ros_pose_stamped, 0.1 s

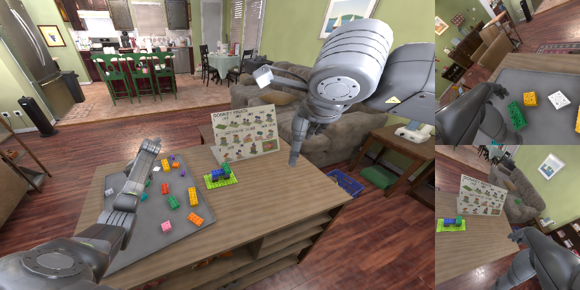R 437 8 427, 0 0 -100, 100 0 0, 96, tips 15 -12 123, 21 106 124, 4 106 125, -13 107 122, -28 104 102. L 414 620 61, 0 -1 -100, 30 -95 1, 85, tips 15 4 124, 23 -96 125, 6 -96 125, -10 -40 66, -22 -39 59. Base. Camera 72 41 661, 73 35 -59, 43 -90 0
right_pose: {position: {x: 0.4369, y: 0.0075, z: 0.4270}, orientation: {x: -0.707, y: -0.707, z: 0.001, w: 0.000}}
right_gripper: {position: 0.0960}
right_thumb: {thumb_x: 0.0149, thumb_y: -0.0120, thumb_z: 0.1231}
right_index: {index_x: 0.0211, index_y: 0.1056, index_z: 0.1242}
right_middle: {middle_x: 0.0039, middle_y: 0.1063, middle_z: 0.1253}
right_ring: {ring_x: -0.0126, ring_y: 0.1067, ring_z: 0.1216}
right_little: {little_x: -0.0282, little_y: 0.1043, little_z: 0.1022}
left_pose: {position: {x: 0.4136, y: 0.6195, z: 0.0612}, orientation: {x: 0.989, y: 0.150, z: -0.001, w: 0.003}}
left_gripper: {position: 0.0849}
left_thumb: {thumb_x: 0.0146, thumb_y: 0.0036, thumb_z: 0.1244}
left_index: {index_x: 0.0234, index_y: -0.0963, index_z: 0.1253}
left_middle: {middle_x: 0.0060, middle_y: -0.0963, middle_z: 0.1250}
left_ring: {ring_x: -0.0101, ring_y: -0.0405, ring_z: 0.0659}
left_little: {little_x: -0.0217, little_y: -0.0394, little_z: 0.0593}
base: {forward: 0.0000, left: 0.0000, turn_left: 0.000}

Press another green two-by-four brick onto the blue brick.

right_pose: {position: {x: 0.4370, y: 0.0074, z: 0.4269}, orientation: {x: -0.707, y: -0.707, z: 0.002, w: 0.000}}
left_pose: {position: {x: 0.4106, y: 0.6243, z: 0.0505}, orientation: {x: 0.988, y: 0.151, z: -0.001, w: -0.001}}
left_thumb: {thumb_x: 0.0147, thumb_y: 0.0035, thumb_z: 0.1244}
left_index: {index_x: 0.0234, index_y: -0.0961, index_z: 0.1253}
left_middle: {middle_x: 0.0059, middle_y: -0.0965, middle_z: 0.1250}
left_ring: {ring_x: -0.0102, ring_y: -0.0404, ring_z: 0.0660}
left_little: {little_x: -0.0215, little_y: -0.0395, little_z: 0.0593}
base: {forward: -0.0001, left: 0.0002, turn_left: 0.000}
